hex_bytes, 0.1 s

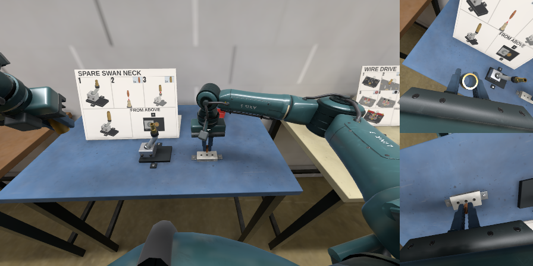R 27 395 378, 1 100 0, -100 1 -3, 9. L -358 224 297, -16 84 51, 95 0 30, 26. Base. Head -13 41. Camera 453, 0 65 76, 100 0 0

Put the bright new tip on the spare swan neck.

7EB88F76B800800800FFF800800800800800800FFF800800800800800
